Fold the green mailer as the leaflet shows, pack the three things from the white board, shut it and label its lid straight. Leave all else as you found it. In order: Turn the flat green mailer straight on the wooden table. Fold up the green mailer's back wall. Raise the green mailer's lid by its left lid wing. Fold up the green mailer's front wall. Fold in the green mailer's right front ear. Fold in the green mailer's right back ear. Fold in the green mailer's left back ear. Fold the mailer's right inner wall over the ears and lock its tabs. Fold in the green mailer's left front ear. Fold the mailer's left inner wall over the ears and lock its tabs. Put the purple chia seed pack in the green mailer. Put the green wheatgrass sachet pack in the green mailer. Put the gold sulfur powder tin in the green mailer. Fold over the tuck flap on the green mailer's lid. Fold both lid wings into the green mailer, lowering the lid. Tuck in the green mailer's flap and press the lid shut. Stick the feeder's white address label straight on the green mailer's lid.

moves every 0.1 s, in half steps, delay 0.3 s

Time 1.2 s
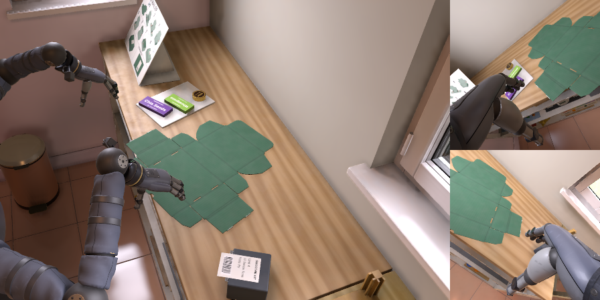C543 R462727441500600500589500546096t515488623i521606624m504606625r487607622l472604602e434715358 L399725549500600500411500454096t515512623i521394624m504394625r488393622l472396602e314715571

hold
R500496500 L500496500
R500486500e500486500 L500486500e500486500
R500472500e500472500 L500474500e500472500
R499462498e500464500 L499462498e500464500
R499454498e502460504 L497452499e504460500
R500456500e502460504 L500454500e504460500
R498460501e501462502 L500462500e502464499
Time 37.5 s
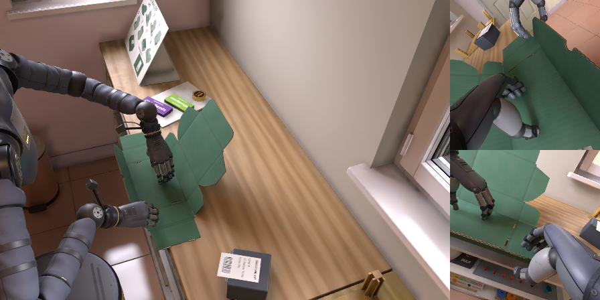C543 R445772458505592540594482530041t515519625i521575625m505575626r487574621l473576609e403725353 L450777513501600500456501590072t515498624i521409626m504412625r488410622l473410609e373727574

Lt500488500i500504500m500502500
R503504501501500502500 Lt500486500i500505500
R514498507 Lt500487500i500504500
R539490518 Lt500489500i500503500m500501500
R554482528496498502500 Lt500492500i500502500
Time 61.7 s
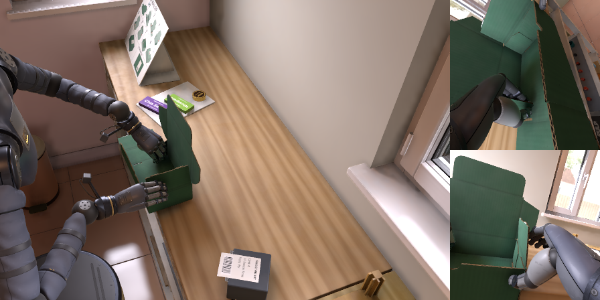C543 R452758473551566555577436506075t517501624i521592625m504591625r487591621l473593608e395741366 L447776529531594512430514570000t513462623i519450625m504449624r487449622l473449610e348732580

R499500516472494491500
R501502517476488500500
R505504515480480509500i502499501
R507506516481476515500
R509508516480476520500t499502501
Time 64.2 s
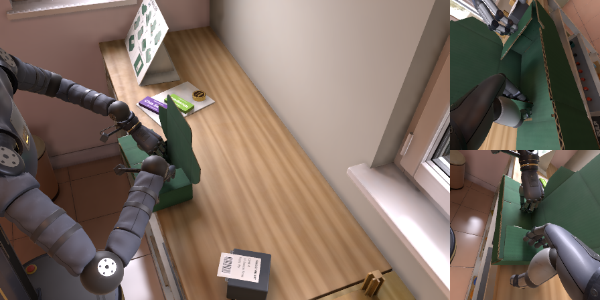C543 R457758476499600501490499599073t515502625i521591626m504590625r487591621l472593607e440715377 L447776529531594512430514570000t513462623i519450625m504449624r487449622l473449610e348733580

R510528502544482515500
R505520502527492512500
R503510503509498505500m500501501
hold
R502506504i499500500
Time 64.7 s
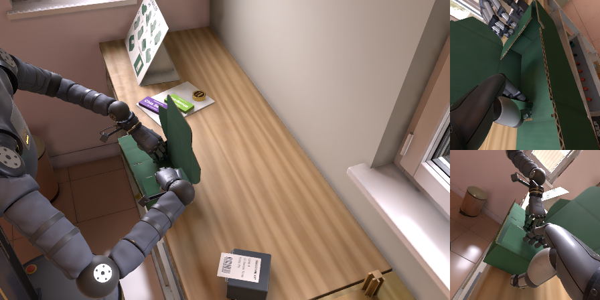C543 R461762476487593533464464586074t515502625i521591626m504592625r487591621l472593607e435723377 L447776529531594512430514570000t513462623i519450625m504449624r487449622l473449610e348733580

hold
Rm500499500
hold
R502506505501500502500t500508500i500493500m500492500r500491500l501486502
R501508506506498504500t500511500i500489500m500488500r500487500l501482502
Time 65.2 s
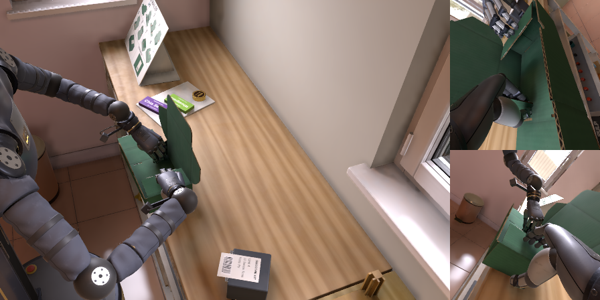C543 R461762477486593535464463585075t515502625i521591626m504593626r487591621l472593607e435723377 L447776529531594512430514570000t513462623i519450625m504449624r487449622l473449610e348733580

R501508508509496505500t500511500i500489500m500488500r500488500l500485501
R501508508509496505500t500510500i500489500m500488500r500488500l500496500
R501510508t500510500i500489500m500488500r500495500l500497500
R500510509495498498500t500499500i500499500m500499500r500499500l500503500
R500508509489498496500t500501499i500500499m500501499r500502500
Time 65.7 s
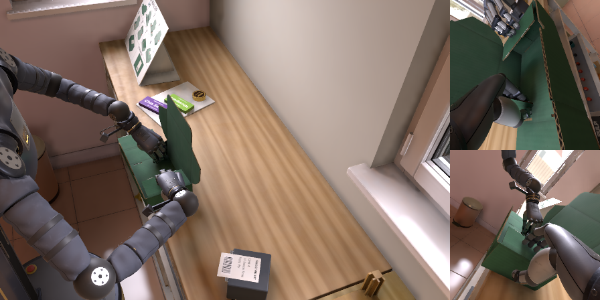C543 R460762478483590539463457583054t515513625i521581626m504584626r487579621l473575609e434725378 L447776529531594512430514570000t513462623i519450625m504449624r487449622l473449610e348733580

R500508509489498496500
R500510509487498495500t501508499i500494499m500495499r500495500l500495500
R501510506484498494500
R501514506481500491500
R500516504478500490500r500499500
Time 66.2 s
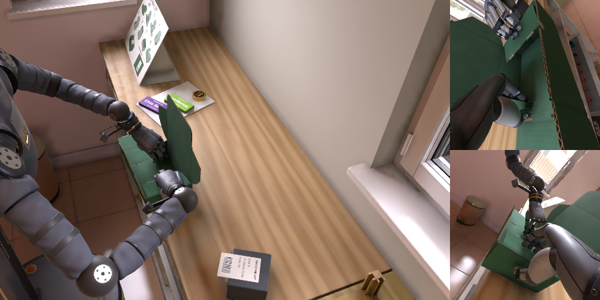C543 R459764479484593534461462584045t515519624i520577625m504580625r487576621l473578609e435725380 L447776529531594512430514570000t513462623i519450625m504449624r487449622l473449610e348733580

R500520504476500491500t500503500i501497500m500498500r500499500l500499500
R498524505474500490500t500503500m500498500l500498500
R498528505475500489500t500503499i500497500m500498500
R501528506481500491500t500504499i500497500m500498500r500499500l500498500
R502528504484500494500i500497500
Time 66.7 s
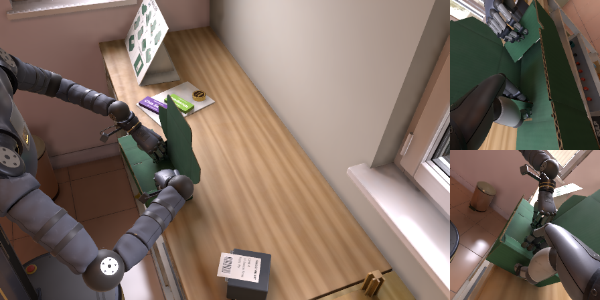C543 R459767479493598516459482589034t515524624i521572625m504574625r487571621l473572609e438722382 L447776529531594512430514570000t513462623i519450625m504449624r487449622l473449610e348733580

R503530503487500495500t500505500i500497500m500498500
R503526503489500496500t501506499i500496500r500499500l500499500
Rt501507499i500495500m500498500l500498500
Rt501509499i500495500m500497500r500499500
Rt501507499l500498500
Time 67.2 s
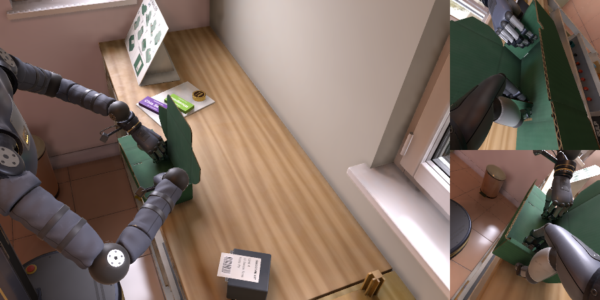C543 R459773479500600501458499591030t515526623i521570625m504572625r487570621l473570609e441721386 L447776529531594512430514570000t513462623i519450625m504449624r487449622l473449610e348733580

Rt500504499i500498499l500498500
Rt500502500i500499500
Rt501508498i500496499m500499500r500499500
R503504503498500501500t502515496i500493498m500497499r500498500
R503504501496500500500t502516496
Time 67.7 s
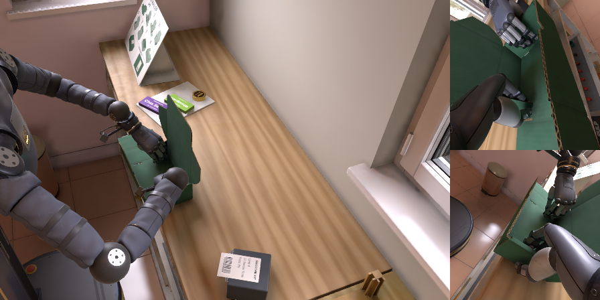C543 R459774479501600499458501591026t515527623i521567625m504568625r487569621l473567609e441721387 L447776529531594512430514570000t513462623i519450625m504449624r487449622l473449610e348733580

R503504501495500498500t502517495i499491498m500496499r500498500l500498500
Rt502517495i499490498r500498500
R503502501496500500500t502518495i499489498m501495499r500497499
R504502500495500498500t502519494i500488497m501495499
R504502500495500498500t503521493i500486496m501493498l500499500
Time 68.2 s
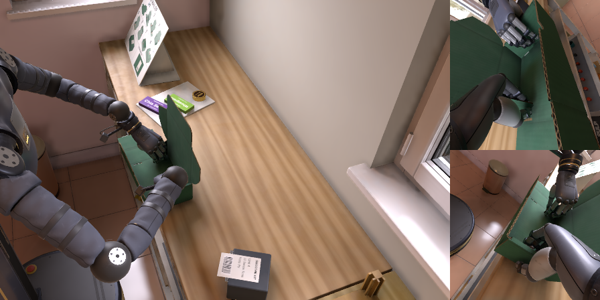C543 R459774478502600497458504591022t515530623i521566625m504567624r487567622l473565609e442721387 L447776529531594512430514570000t513462623i519450625m504449624r487449622l473449610e348733580

R505502498495500498500
R505500498495500498500t503523492i499485496m500492498l500498500
R505500496501500502500i499484495
R506498495514500507500t503523491i499484495r501497500
R507498492523500512500t503524490i500483495m500492498l500499500
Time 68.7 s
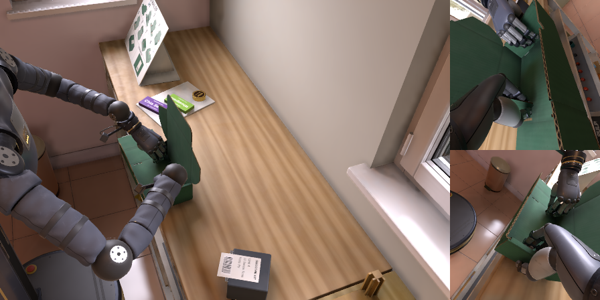C543 R459774478503600494458507590020t516531623i521566625m504567625r487567621l473564609e442720388 L447776529531594512430514570000t513462623i519450625m504449624r487449622l473449610e348733580

R507496492526500514500e483504473
R506496495528500514500t503521492i500484495m500492498r500497499l500497499
R505496498528500514500
R504498500525500511500t502518493i499486495m500494498
R504498500517500508500r500499500l500498500
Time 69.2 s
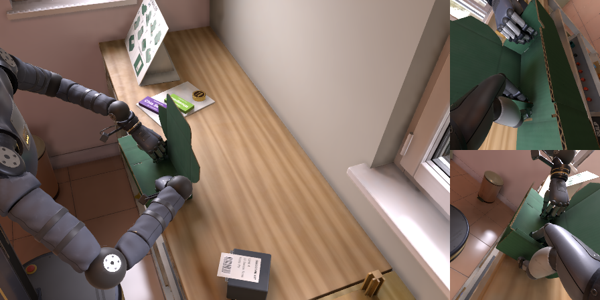C543 R460773476495599510458488590006t516539621i521559624m504561624r488564621l473563609e439721383 L447776529531594512430515570000t513462623i519450625m504449624r487450622l473449610e348732580

R505498502503502503500t503520492
R504498505489502496500l501498500
R504502505482502490500
R502508505480502489500
R501512508478502490500t502520492i499484494m501493498r500499500l500498499
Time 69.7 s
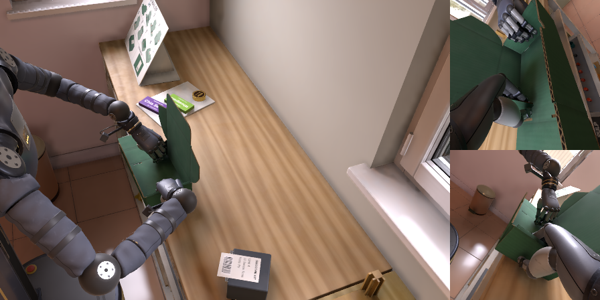C543 R460773476489597522458475587004t516539622i521558625m504559624r488561620l473563609e436724381 L447776529531594511430515570000t513462623i519450625m504449624r487450622l473449610e348732580

R500516509475502489500
R501516506481500491500
R502516504489500496500t502522490r500499500
hold
hold
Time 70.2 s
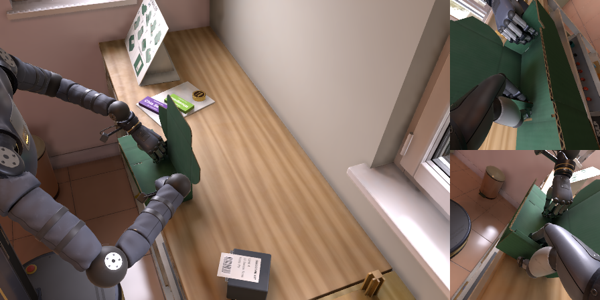C543 R460774477500600502458498591004t516538623i521557625m504558624r488561620l473560608e440721384 L447776529531594512430514570000t513462623i519450625m504449624r487449622l472449610e348732580

R503510501t502518493i499489496m500497499
R502506504t500506498i500496499m500499500
R502496504t500499500i500501500m500501500r500501500l500501500
R502484504t500498500i500502500m500502500r500503500l500502500
R502464504t500498500i500503500m500503500r500504500l500504500
R503446503t500497500i500504500m500504500r500505500l500505500
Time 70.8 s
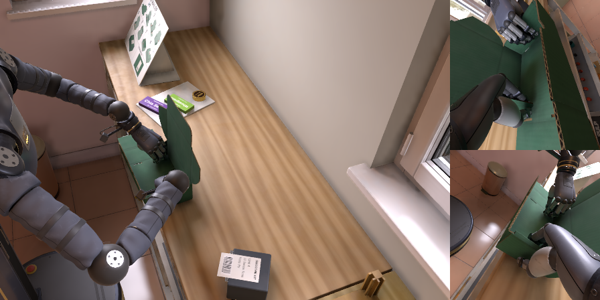C543 R460774477501600500458501591005t516538623i522557625m504558624r488560620l473560608e441720385 L447776529531594512430514570000t513462623i519450625m504449624r487449622l472449610e348732580

R503444503t500491500i500509500m500508500r500508501l499508501
R505448502499500503500t500490500m500507500r500505501l499507501e514474496
R517458494t499493501i499506501m500505501r500503501
R530472489m500503501
R525492488i500501500l500501500
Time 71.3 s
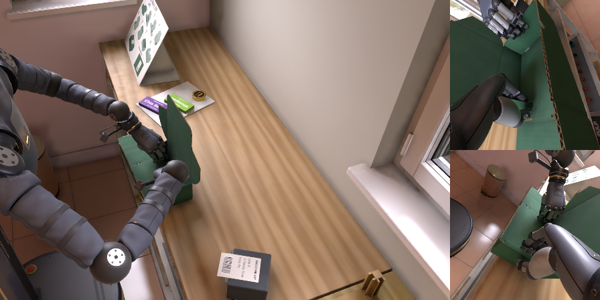C543 R460763477501600500458501591017t516532624i522563625m504564624r488566621l473567609e443716384 L447776529531594512430514570000t513462623i519450625m504449624r487449622l472449610e348732580

R516506491r500501500
R507516497
R505520502
R503522503
R504526500m499501501
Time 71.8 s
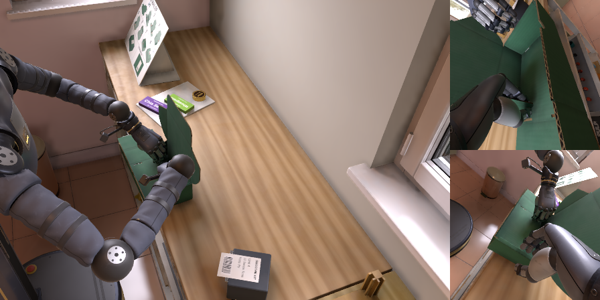C543 R464757474500600500458500591030t515524625i521569625m504569625r488569622l473572609e445713383 L447776529531594512430514570000t513462623i519450625m504449624r487449622l472449610e348732580

R504530500m499502502
R505534498m499503503
R507536497i499501500
R508540494
hold
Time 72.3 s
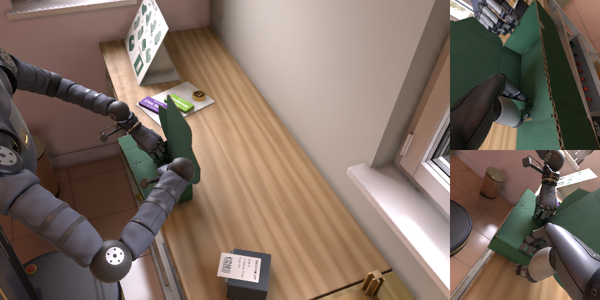C543 R464759475500600501458499591028t515524625i521569625m504566622r488570622l473572609e444714383 L447776529531594512430514570000t513462623i519450625m504449625r487449622l472449610e348732580

Rm499506507
Rm499507508
Rm499508508
R509536491i501500500m499510509
R509538491m499511509
R509540491m499512509
R509544491
hold
R509546491
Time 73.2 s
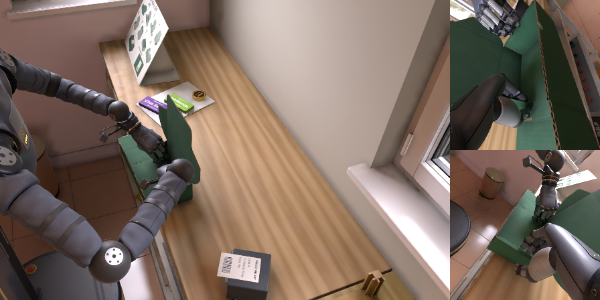C543 R463759475501600503457498590027t515524625i521569625m504564621r488570622l473572609e444715383 L447776529532594512430515570000t513462623i519449625m504449625r487449622l472449610e348733580

Rm498513509
Rm498514509
hold
R511542491t500496500i500504500m498520509r500504500l500504500 Lt503487496i500509497l500502499
R511530491t500487500i500512500m498529508r500511500l500512500 L498532505t501495499i500503499m500501500r500501500l500501500
R509516491t500481500i500519500m498540506r500513501l500519499 L498528505t500501500i500499500m500499500r500499500l500499500
R507508497m498540505r500514500 L499522507t501503500i500498500m500498500r500498500l500498500
R504502505m499534502r500510500 L499512507498500505500t501504500i500496500m500497499r500496500l502499499
R501484511m501497498 L498490510500504509500t501505501i500496500m500496500r500495500l500495500
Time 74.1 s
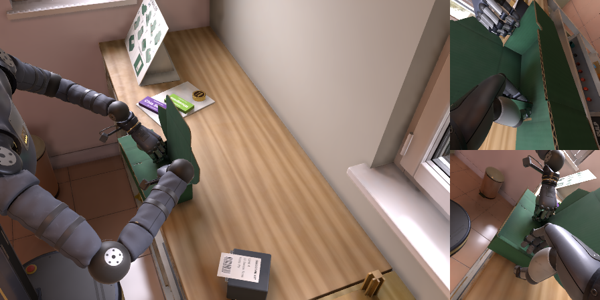C543 R464759474501600502458499591049t515513625i521581626m504574624r488580622l472584610e444714382 L447777529531594512430514570000t512462623i519448626m504448625r487448622l472448610e348733580

R495484513m502486499 L500460513501508511500t502515501i500482498m500486500r500484500l498482500
R494490520m501486499 L501422511500512513500t502521501i501475499m500481501r500481500l499478500
R493494527 L498408510497512517500t502515501i501481499l500487499
R490496535m500497500 L495428513489500514500t501505500i501491500m500491500r501492500l501492499
R489500543500502500500 L491460519479486512500t500498500i501499500m500497500
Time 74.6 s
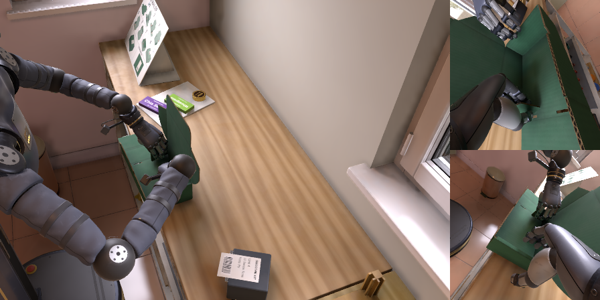C543 R464757477500600499458501591071t515505625i521589625m504592626r488590622l473592608e445714385 L446768531523597510432509573027t514476624i519435625m504434625r487433622l472431610e352727584

R483500560500506500500 L481486531470470507500
R479500575500508500500 L473500541467456504500t500499500
R481500574502510499500e513504553 L464506547464450503500
R483506560501510497500 L463510550464448503500
R490526535 L460516547470446502500
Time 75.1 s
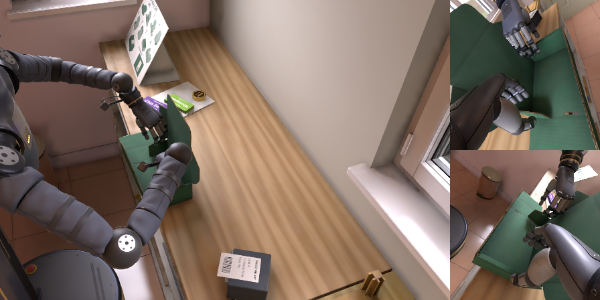C543 R461756489499600499460500592070t515505625i521589625m504589626r488590622l473592608e447715393 L443757536514599495422515561040t515481624i521426625m504426625r488425622l473423609e350722588

R497550512500502500500 L458524543477444502500
R500576500 L453534541479442503500
R499590498 L450542536480442505500
R499576498 L449540519480444505500
R500552500 L447532500483446506500
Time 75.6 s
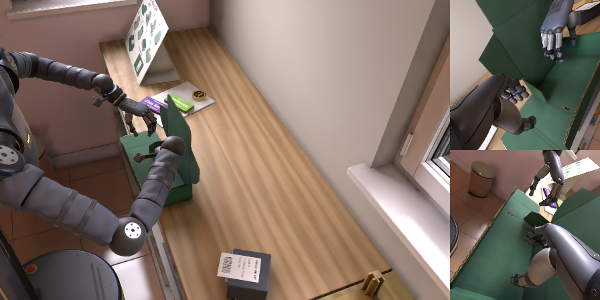C543 R458764500500600499466501594070t515505625i521589625m504589626r488590622l473592608e448718403 L432761548521595476403524509040t515481624i521426625m504426625r488425622l473423609e326719590

R500532500 L437522478486450504500
R500528496 L437514458490458502500
Ri499501500m499503501 L474512439495476502500
L517510431
R502528495m500504501 L527506453
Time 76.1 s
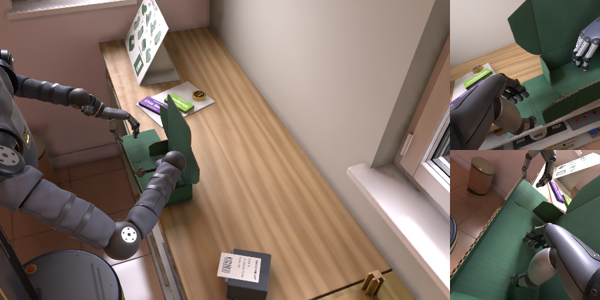C543 R458777501501600501466500594069t515504624i522588625m504587625r488590622l473592608e444724404 L417769548531591473411518458040t515481624i521426625m504426625r488425622l473423609e305728576

Rt501501500m500505501
Ri499502500 L504502500
Rm499505501
Rm499506501
hold
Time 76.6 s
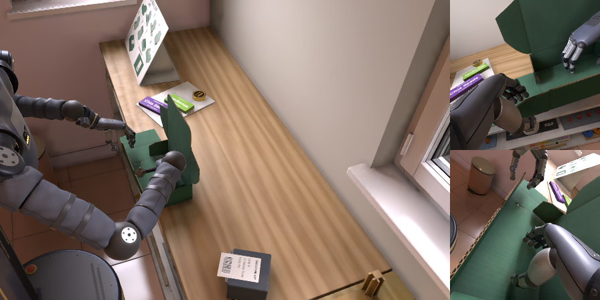C543 R458777501501600501465500594069t515504624i521589625m504587625r488590622l473592608e444724404 L417770537532591474414517452040t515481624i521426625m504426625r488425622l473423609e304741561

Rm499507501 L506502504
R500530496t501501501 L509502509501500502500
L517500514
Rt502501501i499502501m500507502 L527500516499500503500
Rm500507502 L543500518500500504500
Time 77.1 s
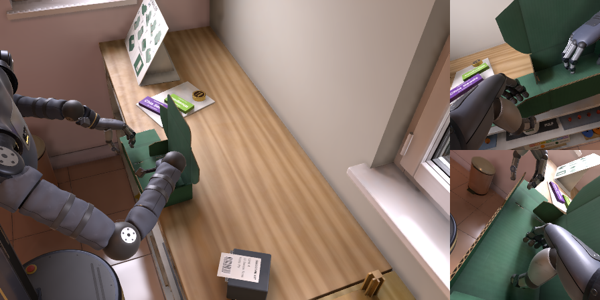C543 R458777500501600501465500594069t514504624i521589625m504588625r488590622l473592608e444724404 L417770538532591474414517452040t515481624i521426625m504426625r488425622l473423609e304741562

R502532495 L559500519501502506500
Rt501500500i500503500m500505501 L569502511499504512500
Rt501504500i500499500m500501500 L573502495498506521500
Rt501508500i500497500m500498500 L567502478500508529500t501497500
R500532496t501510500i500496500 L555504466502510532500
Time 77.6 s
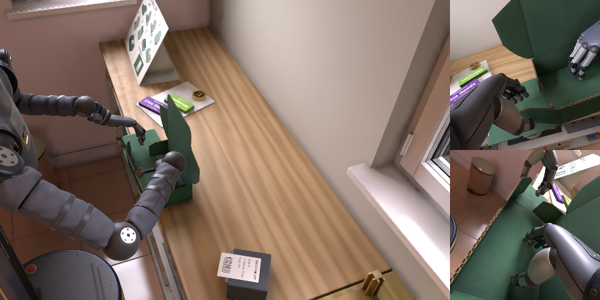C543 R458777500501600501465499594069t515505625i521589626m504589625r488590622l473592608e444724404 L427769541528592474413513453042t515483624i521426625m504426625r488425622l473423609e314743565

Rt500509500 L544504456500510533500t501496500
Rt500507500i499498500m500499500 L537506450500508533500
Rt500505500m499500500 L523508445500506533500
Rt500505500i500499500m500501500 L506508440501506530500t502498500
Rt500504500 L492506444500504520500i501499500
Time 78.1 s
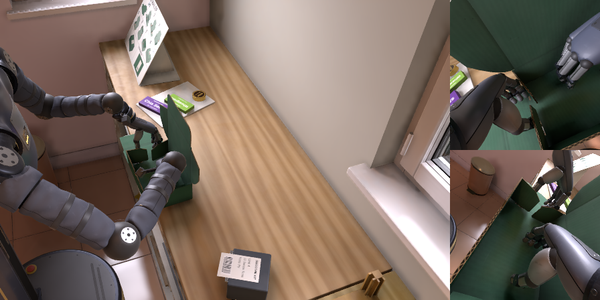C543 R458777501500600501465499594069t515504624i521588626m504588625r488590622l473592608e444724404 L441770531496596473409485461039t514480624i521426625m504426625r488425622l473423609e349747563

L485506458t502500500
Rt500503501i499500500 L494504492499500498500t502501500
Rt500502501 L516500535499498492500t501502500
L521498561500496485500
L508498560501496478500t500502500i499500500
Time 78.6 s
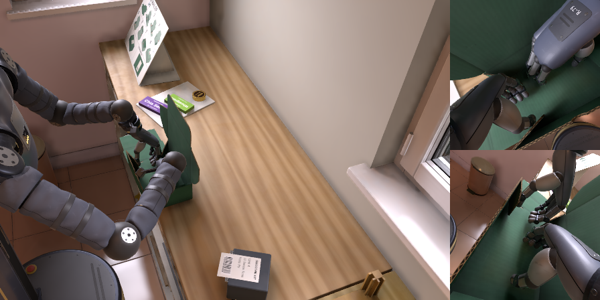C543 R458777501500600501466499594069t515504624i521589625m504588625r488590622l473592608e444724404 L439771520482595473411473464038t516478624i522426625m504426625r488425622l473423609e358748557

Rt500502500 L490498555500494471500t499502500
Ri500501500m500502501 L479498556498492468500t499501500
L482498543499494474500e424490526
L494500520
L502502505
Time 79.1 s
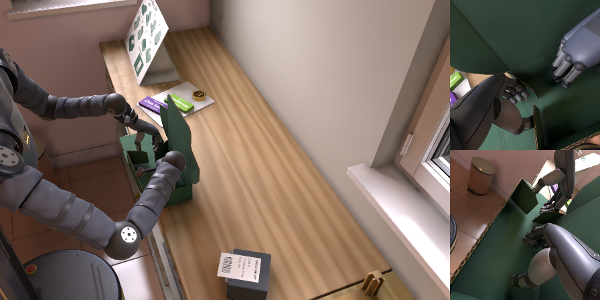C543 R458777501501600501465500594069t515504624i521588625m504587625r488590622l473592608e444724404 L440770533502596473409490460040t516481624i521425625m504426625r488425622l473423609e347747563

Rt500502500
hold
hold
L471488518516492482500t500505500i500496500m500496500r500496500l500495500
L440474532531486462500t500513500i500487500m500487500r500488500l500487500
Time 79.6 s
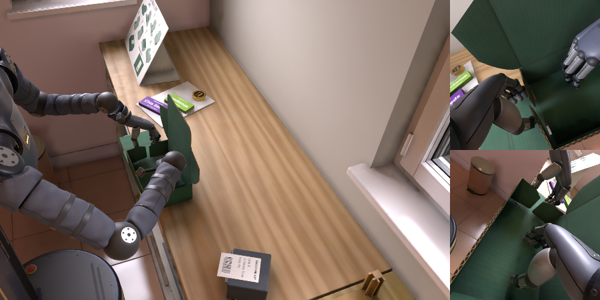C543 R458777501501600501466500594070t515504624i522588625m504588625r488590622l473592608e444724404 L438770537511596473409498458040t515481624i521425625m504426625r488425622l473423609e337745566

L423478533534486454500t500514500i500486500m500486500r500487500l500489500
L421494529535488456500r500490499
L420512523534490458500l500497499
L422524518532492459500e350478379
L437526511524496471500e389486368
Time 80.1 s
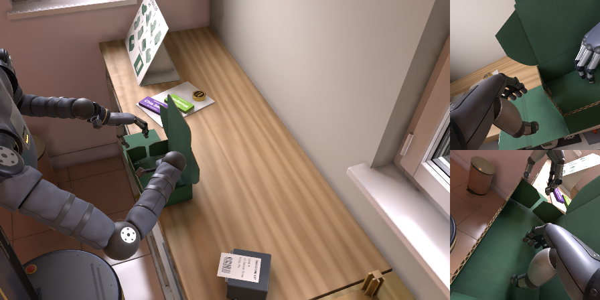C543 R458777501501600501466499594070t515503624i521588625m504588625r488590622l473592608e444725404 L425765544538592495417531453065t515493624i521413625m504413625r488413622l473411609e317744565

L460524505515498484500e439494396
L483518506510498489500e470498419
L487516506507498490500e481500421
L485516505507496490500e485502414
L485510507508496490500e494502410
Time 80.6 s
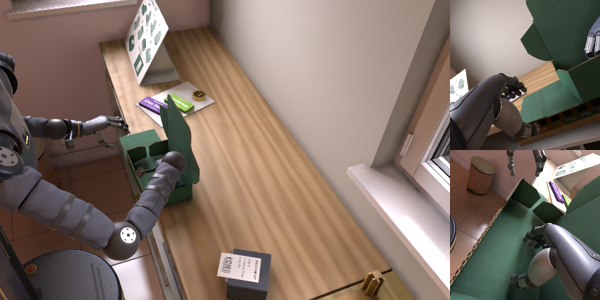C543 R458777501501600501466499594070t515503624i521588625m504588625r488590622l473592608e444724404 L409769548562577517433563461069t515495624i521411625m504411625r488410621l473409609e284739534

L486512504507498492500e501498410
L486524502505498498500e495494460
L486526502507498497500e484488538
L485524507511498486500e484484595
L479540507521498473500e501492614
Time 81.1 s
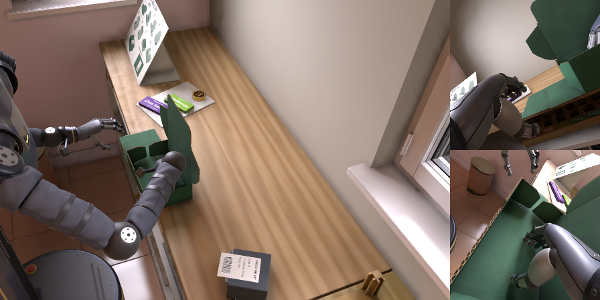C543 R458777501501600501466499594070t515503624i521588625m504588625r488590622l473592608e444724404 L405772549567571523439570463069t515495624i521411625m504411625r488410621l473409609e282739515

L476558506527498463500e528510591
L485570505528498461500
L497578503528498461500e582554531
L520572511522500466500e602560531
L546558523514500474500e612554528
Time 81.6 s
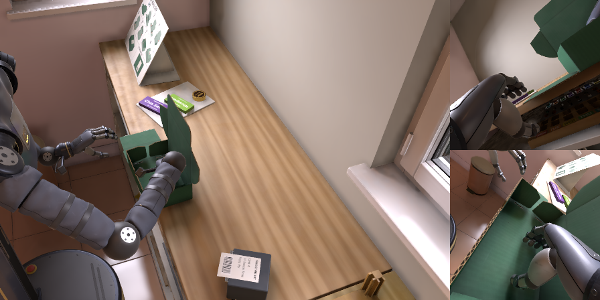C543 R458777501501600501466499594070t515503624i521588625m504588625r488590622l473592608e444725404 L399783551580549536457587476069t515495624i521411625m504411625r488410621l473409609e282738535

L557538529508500483500e595540516
L551518525503500492500e562522507
L533490514496498500500e513502509
L515460504488498503500e471486513
L505440498478500505500e445474514
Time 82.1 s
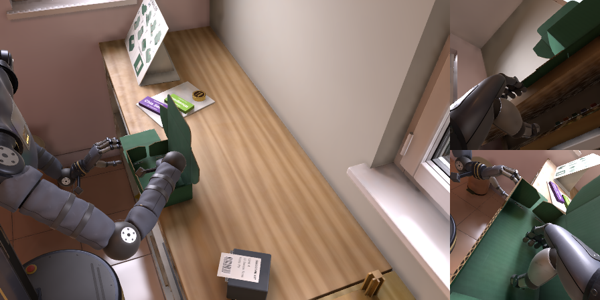C543 R458777501501600501466499594070t515503624i522588625m505588625r488590622l473592608e444724404 L407796555589520541482598491069t515495624i521411625m504411625r488410621l473409609e308751542

L507430492468502508500e438468513
L510428484461504511500e440468508
L513430476457506513500e445470501
L516434468459508512500i501499500e455476494
L521436464464510512500e467482486
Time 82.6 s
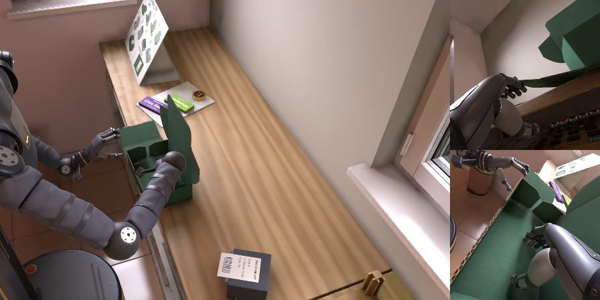C543 R458777501501600501466499594070t515503624i522588625m504588625r488590622l473592608e444724404 L410783555588532535478593472069t515495624i521412625m504411625r488410621l473409609e301747545

L525442462466510511500
L529450458466510511500e485504456
L533458452469512514500i500499500e495514445
L536464449474514514500
L538476448477514513500i500499500
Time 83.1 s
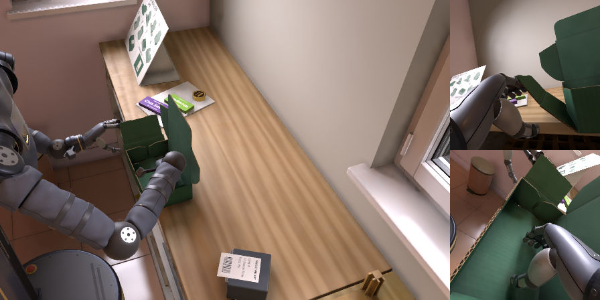C543 R458777501501600501466499594070t515503624i522588625m504587625r488590622l473592608e444724404 L415765543585552510463572441069t515496624i521411625m504411625r488410621l473409609e289742540

L541488450481512511500
L532498468488508508500
L516502486i501500500
hold
hold
